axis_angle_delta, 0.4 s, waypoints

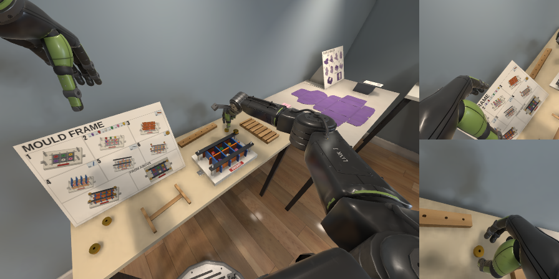R 707 -310 58, 2 -1 -100, 99 -16 2, 38, tips 15 20 125, 24 74 126, 6 73 125, -10 40 66, -21 39 60. L 443 127 424, 0 0 -100, -100 0 0, 96, tips 15 12 123, 21 -106 124, 4 -106 125, -13 -107 122, -28 -104 102. Base. Camera 103 -25 550, 70 -22 -68, -29 -96 0

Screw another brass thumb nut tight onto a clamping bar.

right position: 0.5 -0.5 -4.2; rotation: -0.09 -0.69 0.71 0.6; gripper: 3.8; thumb: 0.0 0.0 0.0; index: 0.0 0.0 0.0; middle: 0.0 0.1 0.0; ring: 0.0 0.0 0.0; little: 0.0 0.0 0.0
left position: 0.0 0.0 0.0; rotation: 0.83 0.56 -0.06 0.1
base: 0.0 0.0 0.0
